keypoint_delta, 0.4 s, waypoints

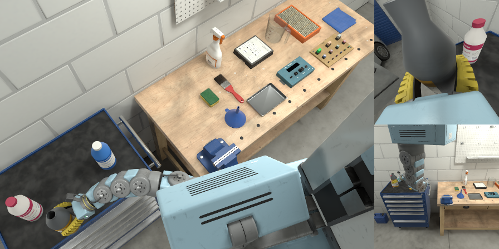R -477 1185 200, -81 41 -43, -47 0 88, 73. Base. Camera 1396, -1 89 45, 100 1 0

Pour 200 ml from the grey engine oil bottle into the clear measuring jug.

R500499500495500509504500492 B493497498
